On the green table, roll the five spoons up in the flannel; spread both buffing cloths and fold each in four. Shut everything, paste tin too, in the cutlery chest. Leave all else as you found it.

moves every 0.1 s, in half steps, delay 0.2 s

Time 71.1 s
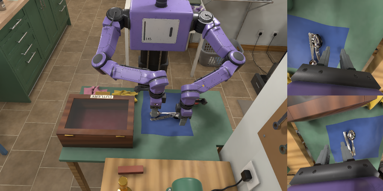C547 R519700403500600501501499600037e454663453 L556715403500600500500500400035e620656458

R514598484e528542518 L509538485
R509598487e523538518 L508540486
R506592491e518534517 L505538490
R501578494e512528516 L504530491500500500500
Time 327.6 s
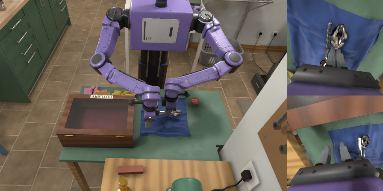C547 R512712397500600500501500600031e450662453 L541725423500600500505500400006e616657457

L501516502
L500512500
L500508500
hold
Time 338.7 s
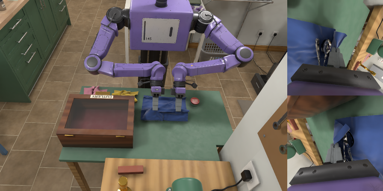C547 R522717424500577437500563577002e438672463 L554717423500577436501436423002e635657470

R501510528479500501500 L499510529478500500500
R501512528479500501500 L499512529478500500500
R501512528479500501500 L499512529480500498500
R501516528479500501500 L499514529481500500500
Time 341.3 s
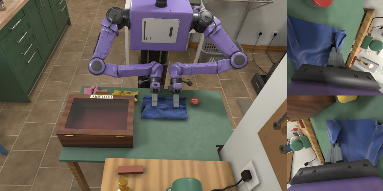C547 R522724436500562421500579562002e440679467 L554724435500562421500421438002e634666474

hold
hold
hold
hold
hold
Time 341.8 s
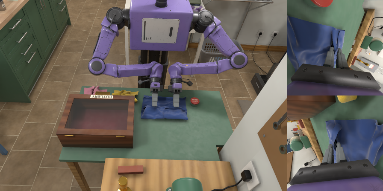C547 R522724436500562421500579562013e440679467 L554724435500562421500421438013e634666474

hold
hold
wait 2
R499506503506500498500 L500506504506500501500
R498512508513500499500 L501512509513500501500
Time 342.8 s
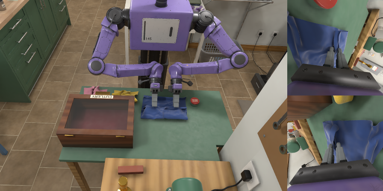C547 R522726438500569428500572569013e440678467 L554726438499569428500428431013e635665473

R500496548542500499500e493504507 L500494548544500498500
R500486545543500501509e495502503 L500486545544500498504
R501480542545500500500e496500500 L500478540545500500500
R501474539545500500504e498494494 L500474540545500500504
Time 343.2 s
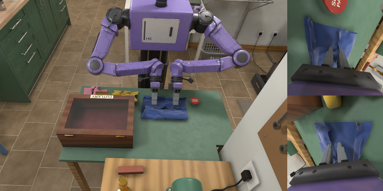C547 R522726445500584445501555583022e438679467 L554726445500584445499445416022e636662473

R500474538545500500500e499490491 L500474538545500500500
R500474538545500500503e501488490 L500476538545500500503
R500478538545500500500e502488489 L500478538545500500500
R500482538542500499503 L500480538543500501503
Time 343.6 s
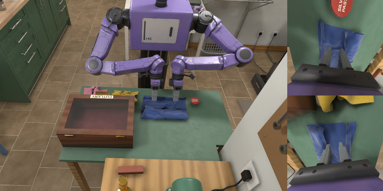C547 R522722451500594467500533594029e438677466 L554722451500594467499467406029e637658471

R500484533540500500500 L501484535540500500500e498486494
R500486531538500500500 L499486529538500500500e497488492
R501490523531500500500 L499490524531500500500e496494493
R500494519523500499500 L499492517523500499500e497496495
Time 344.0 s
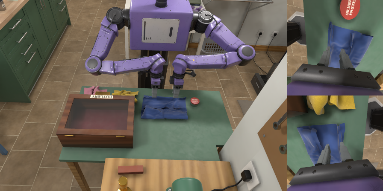C547 R522719456500599489500511599032e439675465 L554719456499599489499489401032e637655470

R500496512514500500500 L499496513514500500500
hold
hold
L500500500502500499500
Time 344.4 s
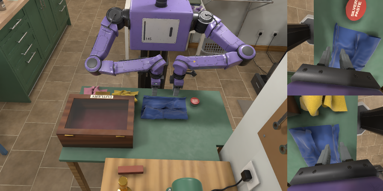C547 R522719459500600499500501600032e439675464 L554719459499600499499499400032e637654470

hold
hold
hold
R500506500 L500506500
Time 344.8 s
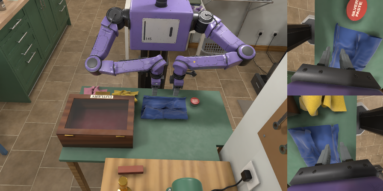C547 R522719459500600500500500600032e439674464 L554719459500600500499500400032e637654470

R500514500 L502514499
R500526500 L502526499
R500534500 L501534497
R500540500e500524519 L499540498
R500542500e500526522 L501542497
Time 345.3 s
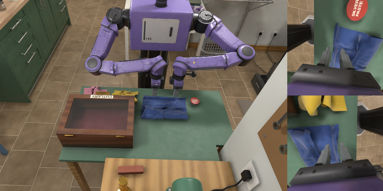C547 R522721459500600500500500600032e439676465 L554721458500600500499500400032e636655470

R500540500e501526521 L499540498
R500538500502498499500e500520519 L500538500
R500532500e500516514 L499532498
R500524500 L500524500
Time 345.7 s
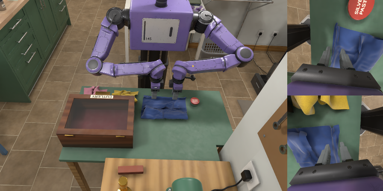C547 R522727459500600500500500600032e439680468 L554728458500600500499500400032e636658470

R500514500500500500500
hold
R500502500 L500502500
hold
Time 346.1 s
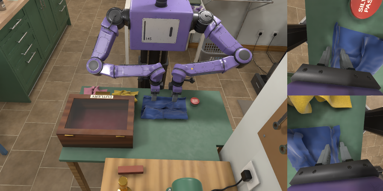C547 R522731459500600500500500600032e439681469 L554731458500600500499500400032e635660471

hold
R500500500500500500496 L500500500500498500496
L499500498
hold
hold
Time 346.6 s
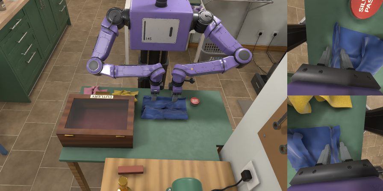C547 R522731459500600500500500600028e439681469 L554731458500600500500500400028e635660471

hold
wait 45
R500500500500500500490 L500500500500500500491
hold
R499500498500500500490 L501500497500500500490
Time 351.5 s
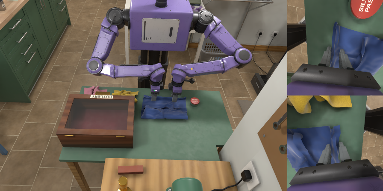C547 R522731459500600500500500600028e439681469 L554731458500600500500500400027e635660471

R501500497 L501500497500500500490
R500500496 L501500497500500500497
L499500498
R501500497498502501491 L499500498
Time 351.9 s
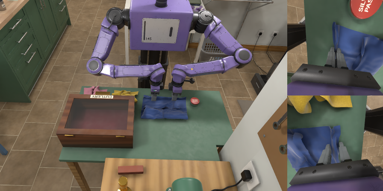C547 R522731458500600500500500600026e439681469 L554731457500600500500500400008e635660471

R500500500498502501491 L499500498500500500504
R500500500500500500495 L500500500500500500495
R500500500500500500500 L500502500
hold
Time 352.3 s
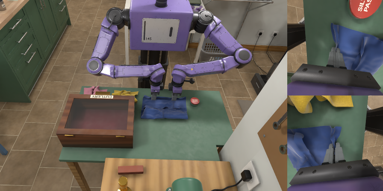C547 R522731458500600500501500600007e439681469 L554732457500600500500500400002e635660470

hold
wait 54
R499494498 L499492498
R501484497503500501500 L501484497503500501500
R500472493504500500500e502488489 L501470494504500500500e502490496
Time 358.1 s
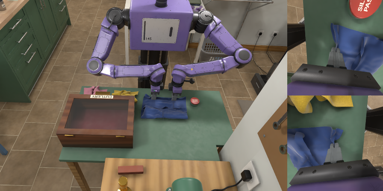C547 R522731458500600500500500600002e439681469 L554732457500600500500500400002e635660470

R501462490507500500500e502484485 L500460493
R500456486507500500500e503480482 L500454488506500498500
R500454481507500500500e505474478 L499452484507502500500
R499454477509500499500e504472476 L499454479510502501500
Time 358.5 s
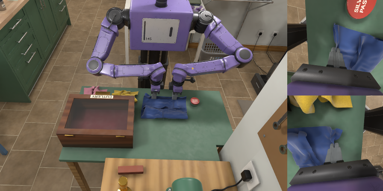C547 R522727457500600502500498600002e440678467 L554727456500600502500502400002e635658470

R500456474512500500500e507472477 L499456477512500500500
R500456469514500500500e508472476 L500458469514500500500
R501460464514500500500 L499460465516500499500
R501464461516500499500 L499464461516500499500
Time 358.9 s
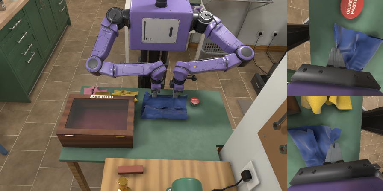C547 R522720453500600507501493600002e440674463 L554720453500600507500507400002e635654468

R499472458516500499500 L499470458516500499500
R498480456517500501500 L500480455516500499500
R499486453517500501500 L502486454517500501500
R500490452517500501500e522488486 L499490453517500501500
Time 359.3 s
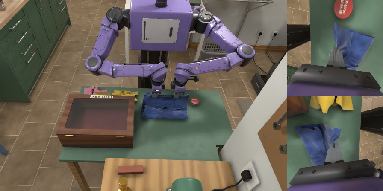C547 R522714447500599516500484599002e442670459 L554714447500599516500516401002e632650464

R500492452518500498500e523490488 L499492451517500501500
R499494451518500498500e526492488 L499494451517500501500
R499496451518500498500e529490486 L499496451519500500500
R499498451519500500500e532490487 L499500451519500500500
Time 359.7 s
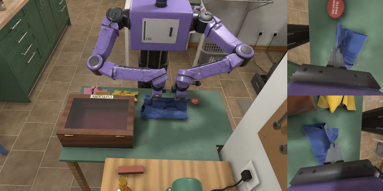C547 R522713440500597526500474597002e446668457 L554713440500597525500525403002e628649461

R500502452519500500500 L500502452519500500500
R500508455519500500500 L500508452519500500500e458510479
R500514455517500501500 L500512455517500501500
R499518458516500499500 L499518458516500499500
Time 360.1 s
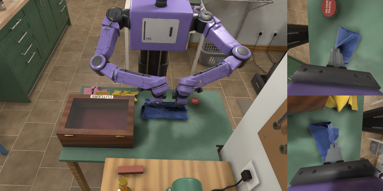C547 R522713432500593536500464593002e451666455 L554713432500593535500535407002e622649458

R500520462514500500500 L500520462514500500500
R501518471512500500500 L500520469512500500500
R500514478509500499500 L500514478509500499500
R499508487 L500508488
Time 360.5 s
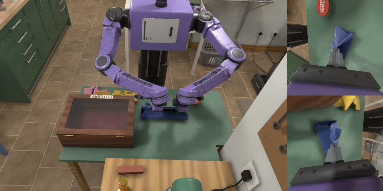C547 R522715425500590544500456590002e458665453 L554715425500590544500544410002e616651455

hold
hold
hold
hold
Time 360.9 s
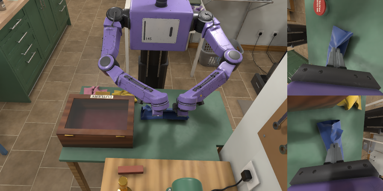C547 R522717423500588547500453588002e460665453 L554717423500588547500547412002e613652454

R501502497 L500502496
R500504493501500502500 L500504493503500501500
R501506487 L501508487
R501508483503500501500 L501510483
R500510478 L500512478503500501500
